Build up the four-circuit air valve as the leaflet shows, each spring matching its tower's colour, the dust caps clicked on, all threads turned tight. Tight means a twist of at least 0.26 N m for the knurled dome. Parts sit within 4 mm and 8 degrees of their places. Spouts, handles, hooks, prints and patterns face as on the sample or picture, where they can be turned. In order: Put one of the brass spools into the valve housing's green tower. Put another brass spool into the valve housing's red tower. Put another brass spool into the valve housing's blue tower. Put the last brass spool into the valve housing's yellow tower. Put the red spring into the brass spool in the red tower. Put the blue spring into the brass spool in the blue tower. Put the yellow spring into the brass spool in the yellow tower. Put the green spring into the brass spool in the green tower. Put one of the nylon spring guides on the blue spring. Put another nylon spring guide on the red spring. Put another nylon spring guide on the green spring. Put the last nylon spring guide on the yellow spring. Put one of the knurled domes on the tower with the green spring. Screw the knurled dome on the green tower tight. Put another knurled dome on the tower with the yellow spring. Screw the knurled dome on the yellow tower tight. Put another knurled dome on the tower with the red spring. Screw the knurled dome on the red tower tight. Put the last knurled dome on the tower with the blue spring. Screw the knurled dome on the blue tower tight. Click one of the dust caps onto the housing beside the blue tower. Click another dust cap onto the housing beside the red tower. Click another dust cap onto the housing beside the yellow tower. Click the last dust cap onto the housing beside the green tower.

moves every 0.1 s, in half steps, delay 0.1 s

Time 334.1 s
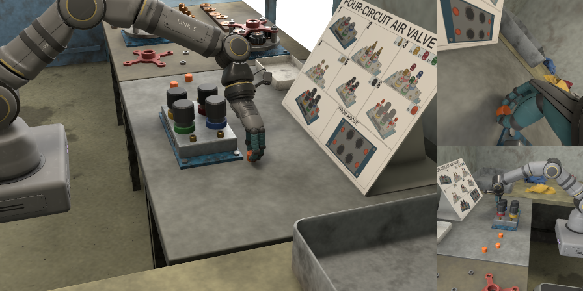C529 R515639481500600500526500403017t513521604i520550606m505552605e432564499

Rt500508499i499498500m500496499
Rt500509498i500497499m500495498
R500496498t500510498i500495499m500494498
R500488498
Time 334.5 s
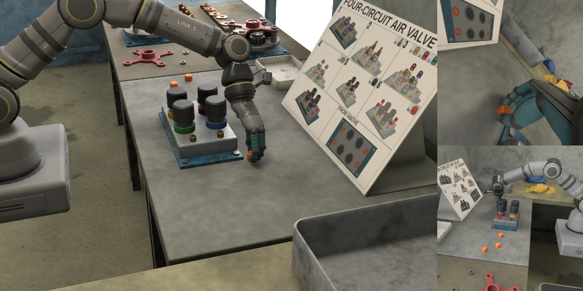C529 R515639481500600500526500403016t513523604i520551605m505552605e432564499

R498472500500492500500i499496499
R491452502500480500500m500493497
R477438512500462500500
R455430522502444500500
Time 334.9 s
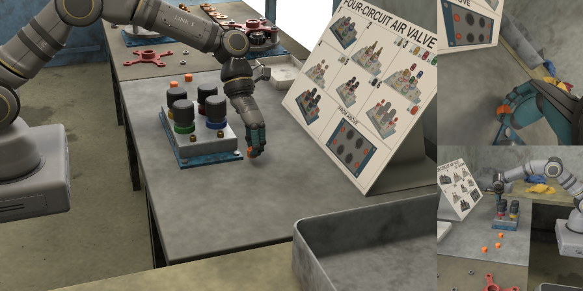C529 R514636481500600500530500405015t513523604i520550605m505552605e430562498

R439436531502430500500t501511497
R428448535500424500500t501513496i499496498m499493497
R432470534500428500500t501514496i499495498m499492497
R446488526500442500500
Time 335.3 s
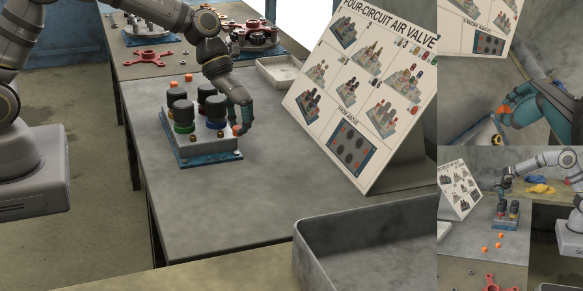C529 R505625486500600500562500422015t513523604i520550605m506552605e415549494

R464500517500460500500
R482504509500478500500
R493506505
hold
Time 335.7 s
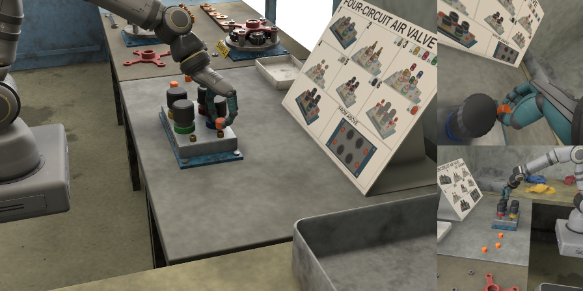C529 R498624490500600500582500442015t514524604i520551605m505552605e405544490

hold
R500500498
hold
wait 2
R502504498
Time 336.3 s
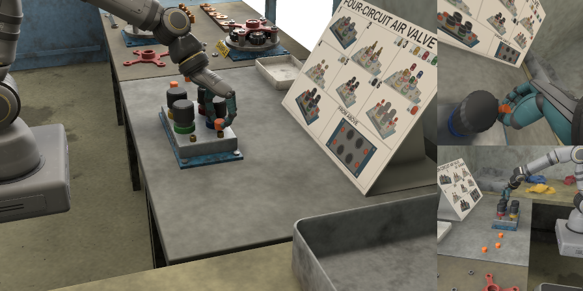C529 R498624490500600500582500443015t514524604i520551605m505552605e405543489

R502508498
R502510498
R502512498
R500512498
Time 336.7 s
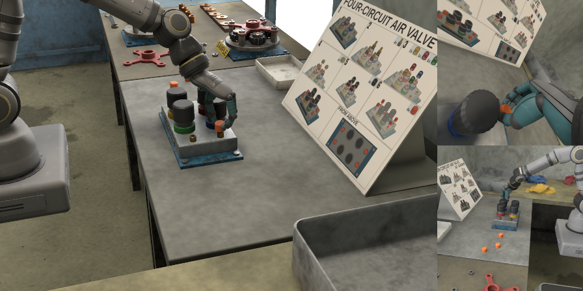C529 R498625490500600500582500443015t514524604i520551605m505552605e405544490

R500512500
R500512500t500513497m500491496
R500512500
R500514498
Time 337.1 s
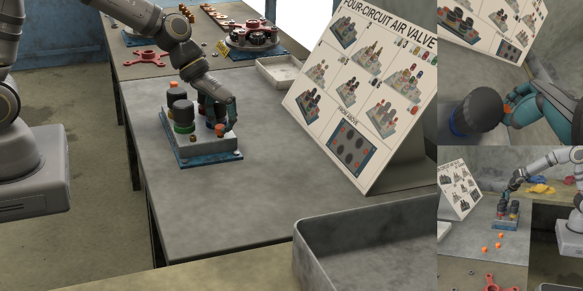C529 R498627490500600500582500443015t513524604i520550605m505552605e406544490

R500512498
R502512500
R502512500
R500514500
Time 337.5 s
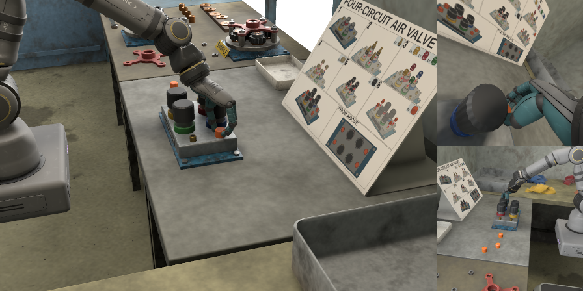C529 R498629490500600500582500443014t513524605i520550605m505551605e407544490

R500514498
hold
hold
R500500500
hold
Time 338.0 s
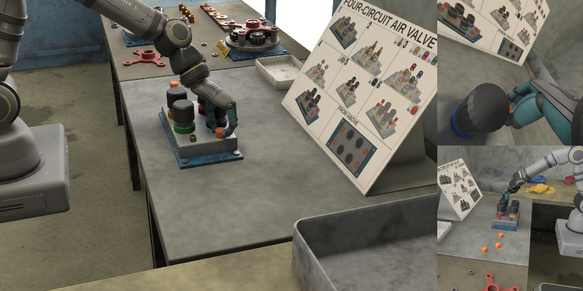C529 R498630490501600500582499443014t514524605i520550605m505551605e407545491

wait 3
Rt500513496i499496499
Rt500509498i499498500m500494498
R500502498500498500500t500502500i500499500m500499500
R500502498500496500500t500499500i500500499m500501500
Rt500499500i500501500m500501500
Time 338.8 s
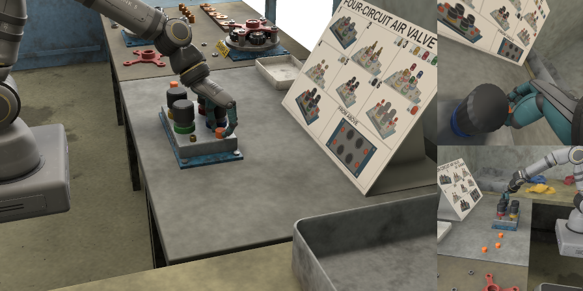C529 R498630490500600500582500443016t514523605i520551605m506552605e407544491

Rt500498500i500502500m500502500
Rt500498500i500503500m500502500
Rt500494500i500508500m500507500
Rt499496500
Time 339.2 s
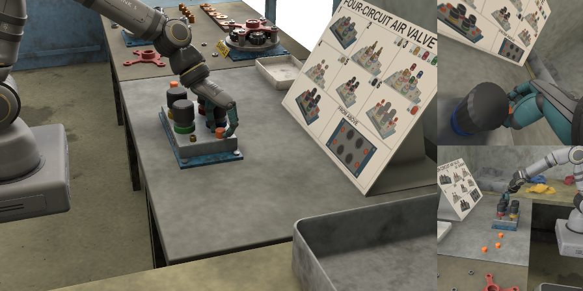C529 R498630490500600500583500444021t514520605i520554605m506555605e407544490

Rt499502500i500502501m500501500
R500494500t499498500i500504500m500504500
R500484500t500494500i500507500m500507500
R502464502
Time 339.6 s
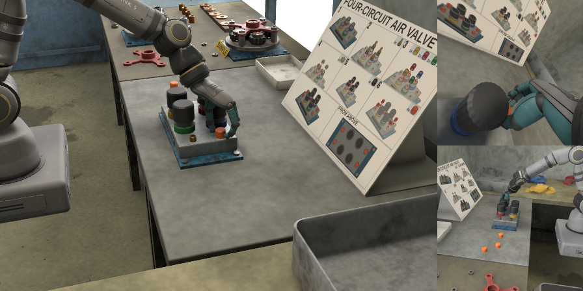C529 R498629490500600500583500444030t513518605i520560605m506560605e407544490

R501440504
R497418514502496502500i500502500m500502500
R495402527502494502500
R488404553500488502500
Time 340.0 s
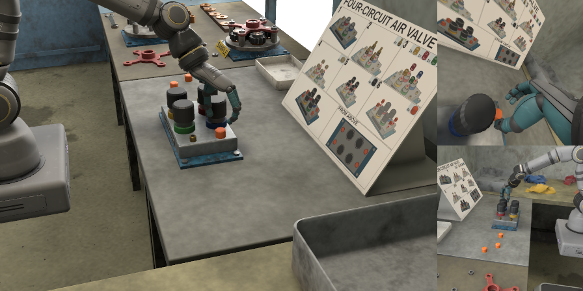C529 R498619491500600500584500445041t513512605i520566605m506566605e404543489

R482418582500484500500
R477446608500480500500
R474474623500480500500
R473496629500480500500
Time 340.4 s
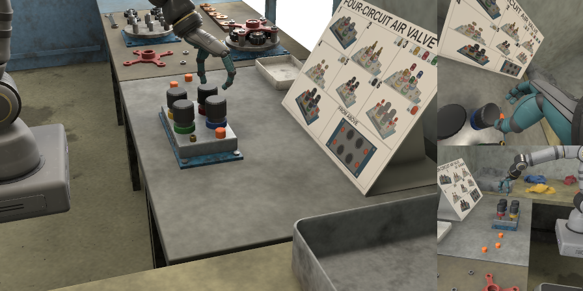C529 R495606505500600500588500453041t513512605i520566605m506566605e398542488

R472508633500480500500
R472512633500478500500
R470516633500478500500
R470516633500478500500
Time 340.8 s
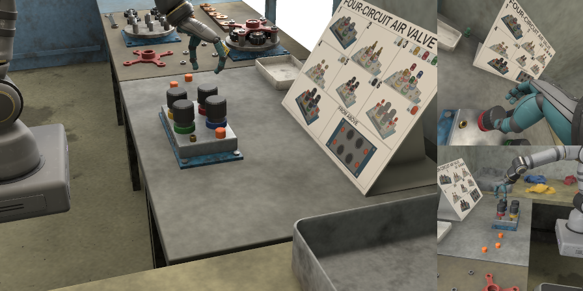C529 R490607528500600500593500464041t513512605i520566605m506566605e400542492

R470516633502480500500
R470516633502480500500
R472516633502480500500
R472516633500478500500
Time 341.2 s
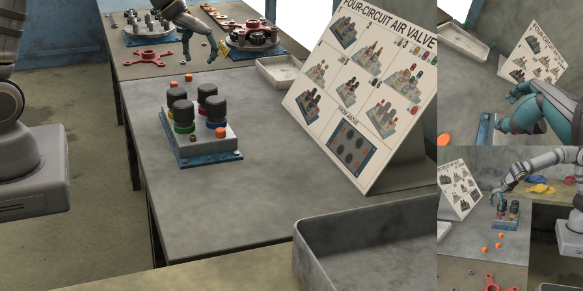C529 R485610551500600500597500476041t513512605i520566605m506566605e403545499

R472516633500478500500
R470518633500478500500
R471524631502480500500
R472540623502480500500
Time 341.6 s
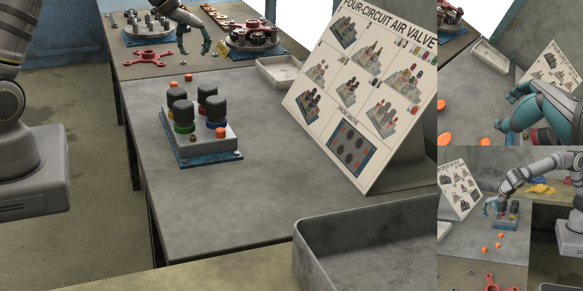C529 R480613574500600499599500488041t513512605i520566605m506566605e408551510

R476558612502480500500
R481572588502478500500
R486580562502478500500
R493574535502480500500
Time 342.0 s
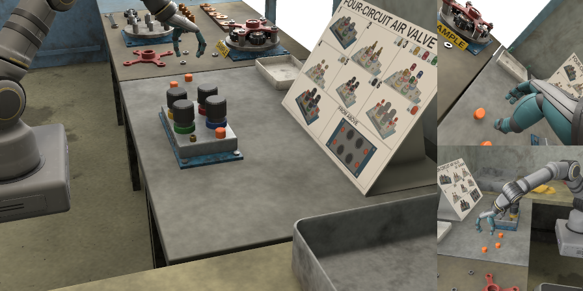C529 R476623592499600499600501500041t513512605i520566605m506567605e412560521

R497560516500484500500
R499540506
R500524500
hold
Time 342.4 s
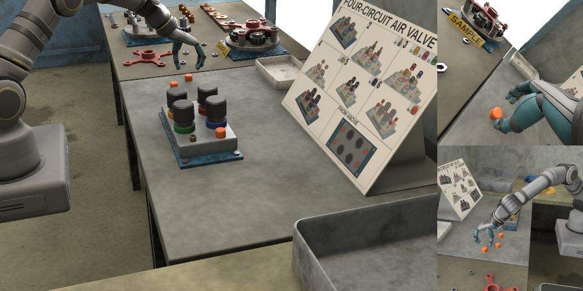C529 R475633595499600499600501509041t513512605i520566605m506567605e413564524

hold
hold
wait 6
R503508496t500505500i500496500m500496500
R505518497t500506500i500495500m500495500
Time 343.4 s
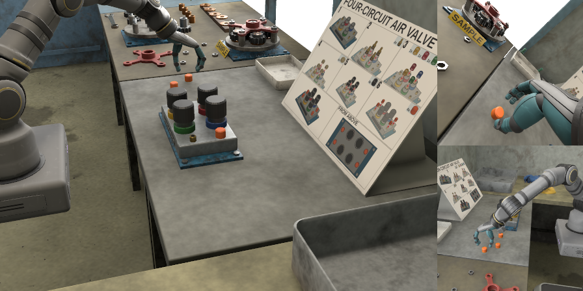C529 R475634595499600499600501509041t513512605i520566605m506567605e413564524

R505526497t500506500i500495500m500495500
R503526496t500506500i500495500m500495500
R500520498t500506500i500495500m500494500
R500514498t500506500i500495500m500494500
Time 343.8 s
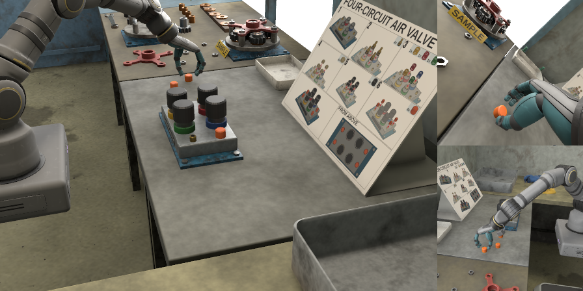C529 R475637595499600499600501509029t513519605i520560605m506561605e414565525

Rt500506500i500495500m500494500
Rt500505500i500495500m500494500
Rt500502500i500495500m500497500
Rt500505499i499499500m500498499
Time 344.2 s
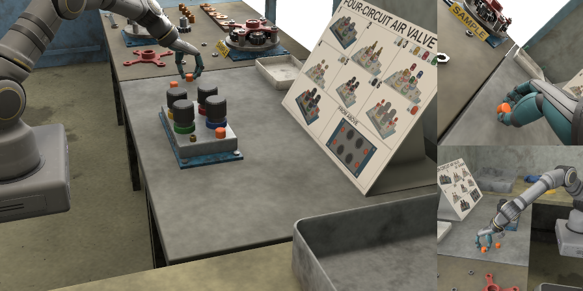C529 R475639595499600499600501509018t513524605i520555606m506554606e414566526

Rt500511497i499497499m500496498
Rt501516495i499495498m499494497
Rt501516495i499493498m499493497
hold
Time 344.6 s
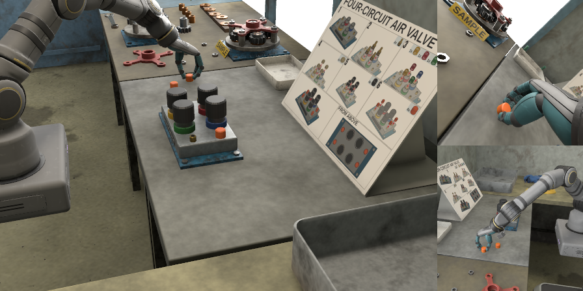C529 R475639595499600499600501509015t513526605i520554606m505554606e414566526

Rt501514495
hold
R500494498
R501486496
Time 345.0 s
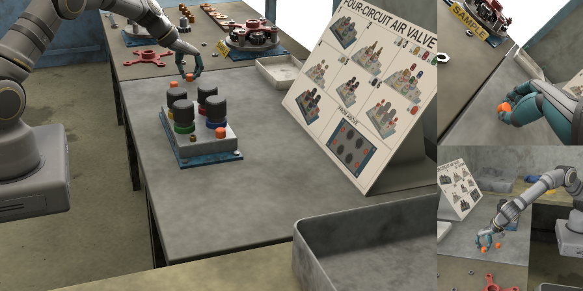C529 R475639595499600499600501509014t513527604i520554606m505553605e414566526

R502470490
R505452476
R509442451
R515442421
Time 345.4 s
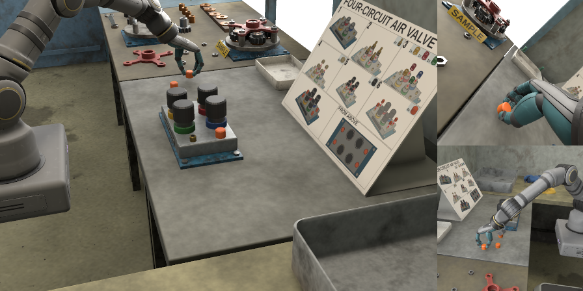C529 R475635594499600499600501509014t513527604i520554606m505553605e413564524

R519450394
R522462374
R522472364500500500500
R523478360t500513496i499492497
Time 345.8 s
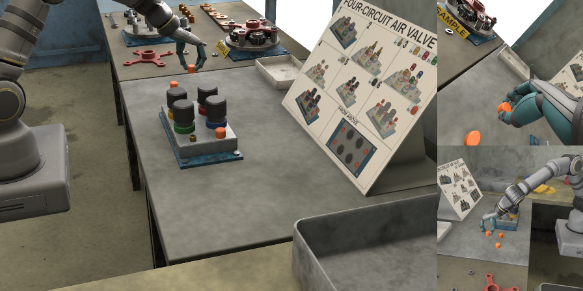C529 R478627579500600500600500509014t513527604i520554606m505553605e410553513

R523482362
R524484364
R523488372
R521492382
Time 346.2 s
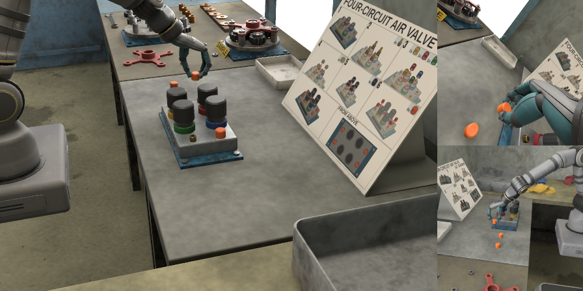C529 R482624555500600500600500509014t513526604i520554605m505553605e404545500

R517498403500500500500
R512502427
R509506453
R505508473
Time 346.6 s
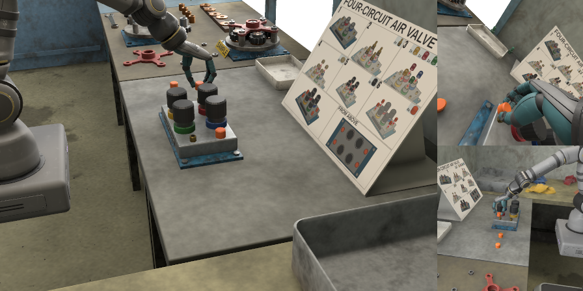C529 R485623538500600500600500510014t513526604i520554605m505553605e400543493

hold
hold
hold
hold
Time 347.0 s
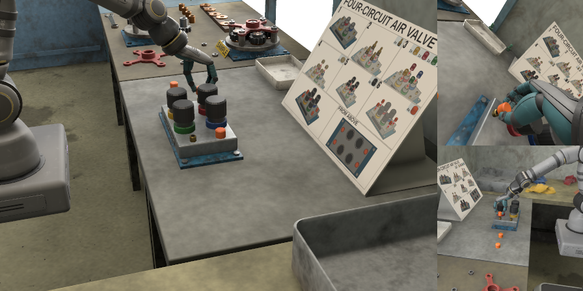C529 R486624535500600500600500509014t513526604i520553605m505553605e400542492

hold
hold
hold
hold
R502502500
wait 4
R498502500
R496506499
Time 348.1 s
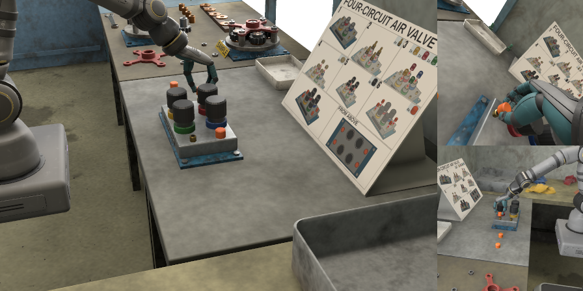C529 R486624535500600500600500509014t513526604i520553605m505553605e400542492

R496508499
R498510498
R500512498
R502514498
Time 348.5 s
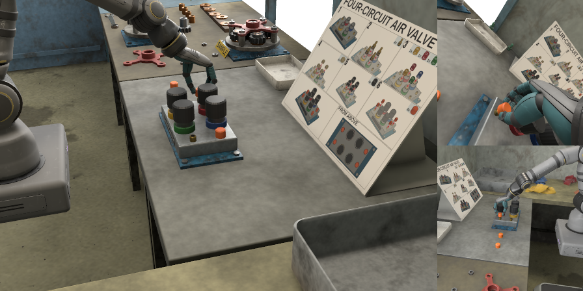C529 R485625535500600500600500509014t513526604i520554605m505553605e400542492

R502514498
R500512498
R500512498
R500512500
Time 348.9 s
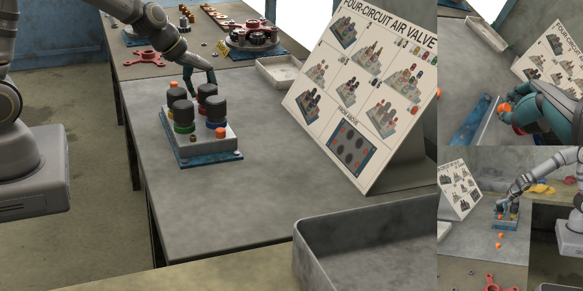C529 R485628535500600500600500509014t513526604i520554605m505553605e401543493

R502514500
R502512498
R500514498
R500514498
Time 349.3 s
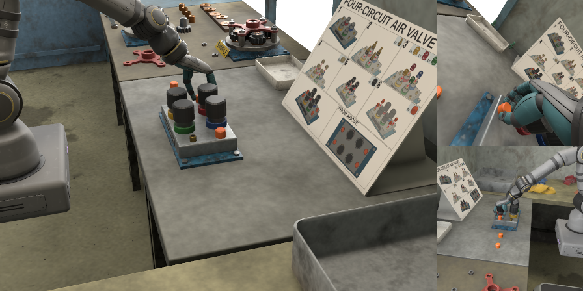C529 R485630535500600500600500509014t513526604i520553605m505553605e402543493

R500514498
hold
hold
hold
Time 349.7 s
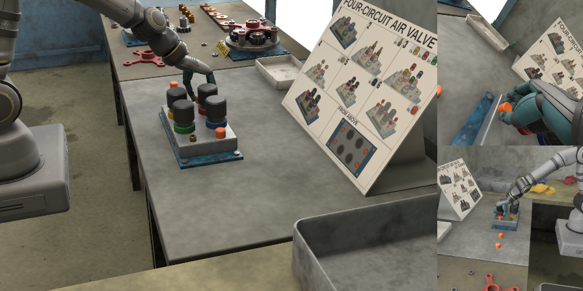C529 R485630535501600500600499509014t513526604i520553605m505553605e402543494

R500506498500498502500t501507498i499497499m500497499
R500500498500496502500t500499500i500499500m500499500
Ri500501500m500501500
Rt500499500i500501500m500502500
Rt500498500i500502500m500502500
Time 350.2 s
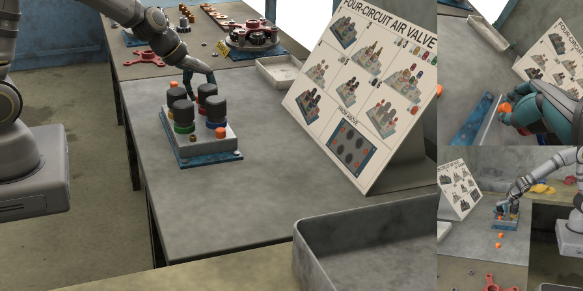C529 R485630535500600500599500511017t513524605i521554605m505553605e402543493

Rt500497500i500503500m500503500
Rt500494500i500506500m500505500
hold
R502498498t500496500i500505501m500505501
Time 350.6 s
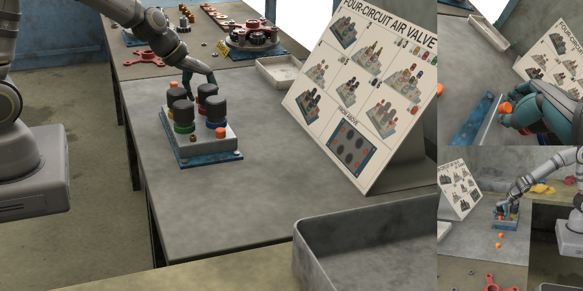C529 R485630535500600500599500511024t513521605i521558605m505557605e402543493

R502496498t500493500i500507501m501508501
R501490504i499505500
R495482513
R488478532
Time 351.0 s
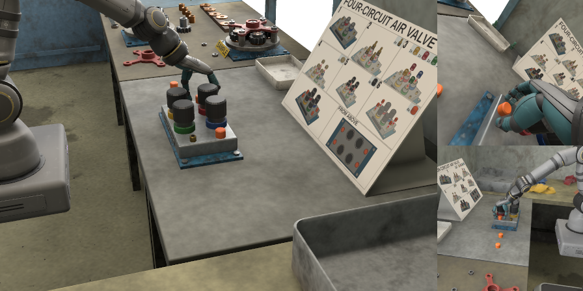C529 R485630535500600500599500511038t512514605i520565606m505565606e402543493

R477482555
R468490579
R461498598
R454502609500502500500
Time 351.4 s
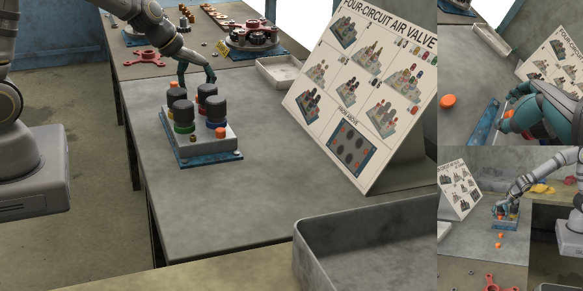C529 R482627543500600500599500511041t512512605i520566605m506567606e401543495

R452506613
R451508615
R454512611
R458516602
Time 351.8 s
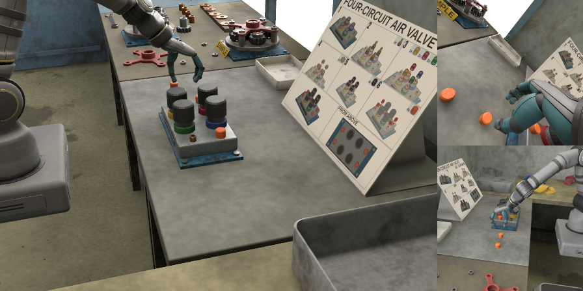C529 R474627562500600500599500510041t512512605i520566605m506567606e403546502

R463520588502502498500
R470522570e514526541
R480522549
R488520528
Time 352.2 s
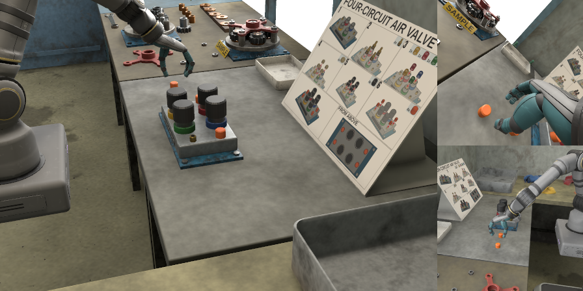C529 R467631578500600500600500509041t512512605i520566605m506567606e405550511

R495516513500500500500
hold
hold
hold
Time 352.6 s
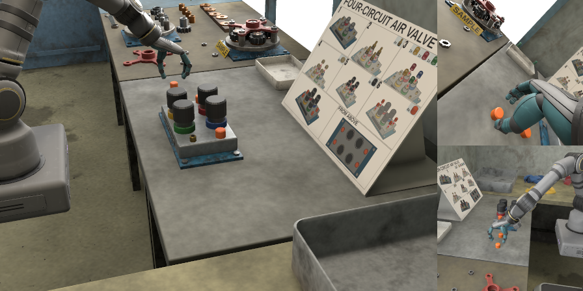C529 R466634582500600500600500509041t512512605i520566605m506567606e407552514

hold
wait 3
R501508496t500504500i500497500m500497500
R501518496t500506500i500495500m500494500
R501526496t500506500
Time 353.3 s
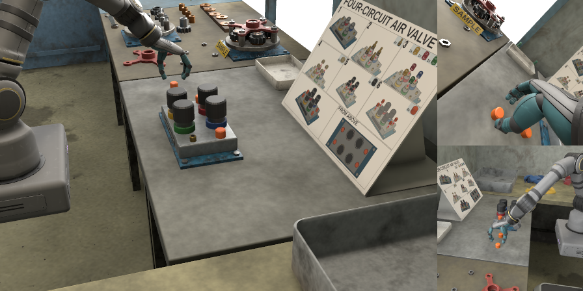C529 R466634582500600500600500509038t513514605i520565605m506565606e407552514

R503526496t500505500i500495500m500494500
R500522498t500504500i500496500m500494500
R500514498t500504500i500496500m500494500
Rt500505500i500495500m500494500
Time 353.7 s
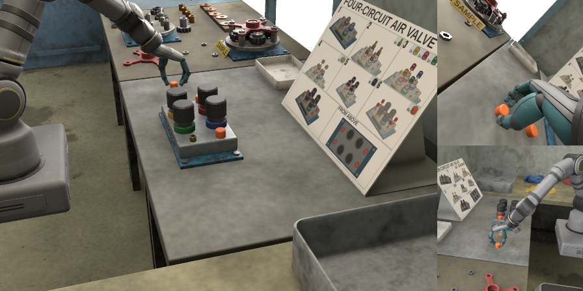C529 R466639581500600500600500509025t513520605i520559605m506557606e407554515

Rt500505500m500494500
Rt500505500i500495500m500494500
Rt500499500i500495500m500499499
Rt500502499i500499500m500497499
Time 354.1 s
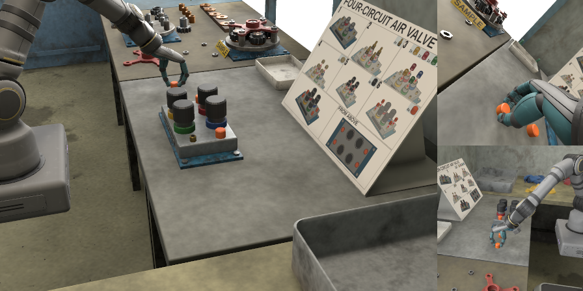C529 R466639581500600500600500509017t513523605i520554605m506552606e407554516

Rt500508498i500499499m499495498
Rt501514497i500497499m499493498
Rt501517495i499495498m499492497
Ri499494498
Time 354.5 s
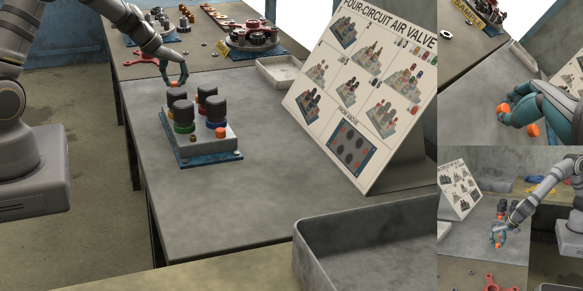C529 R466639581500600500600500509015t513525605i520554605m505551606e407554516

Ri499493498
R502496498t501514496
R502486498
R502470490
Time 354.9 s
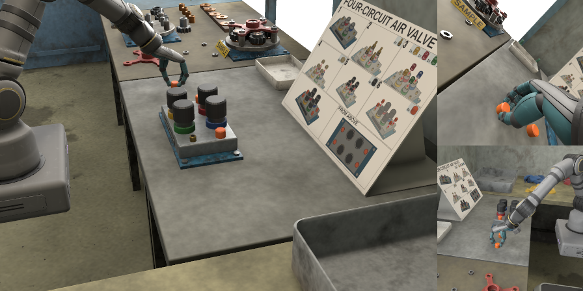C529 R466639581500600500600500509014t513525604i520554605m505551606e407554516

R503450476
R506440448
R510440416
R513448389
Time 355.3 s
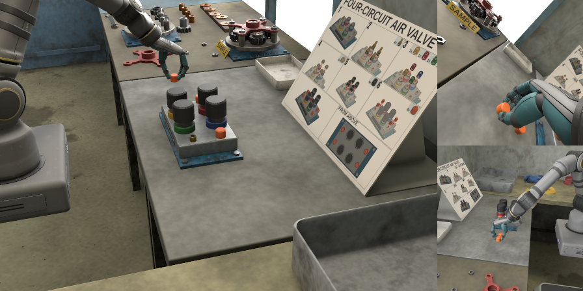C529 R466631576501600500600499509014t513525604i520554605m505551606e405550511

R515460370
R514470362
R515476360500500502500
R514482366
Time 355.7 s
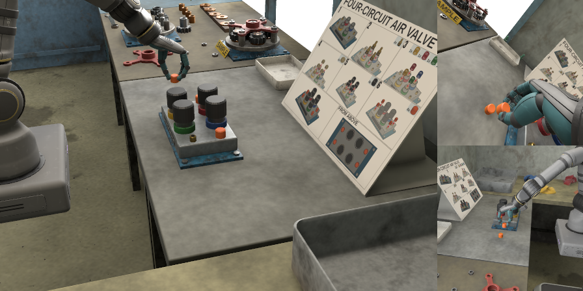C529 R469624555501600501600499509014t513525604i520554605m505551606e398543498

R513488380
R511496400
R509502424
R506506450
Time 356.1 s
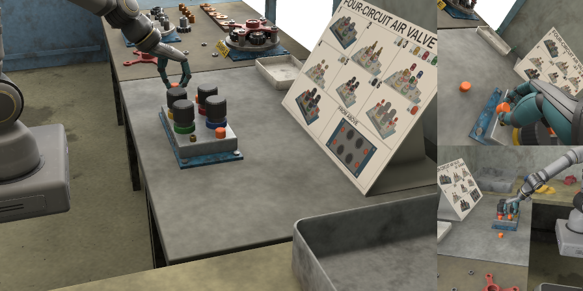C529 R470623536500600501600500509014t513525604i520554605m505551606e390540488

R505506473
R503506486
hold
hold
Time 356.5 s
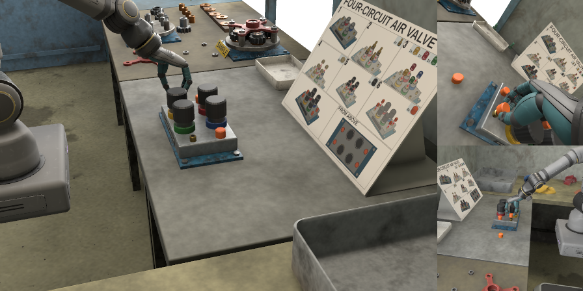C529 R471624531500600501600500509014t513525604i520554605m505551606e388540486

hold
Rt500514496i498492498
hold
hold
R502502498
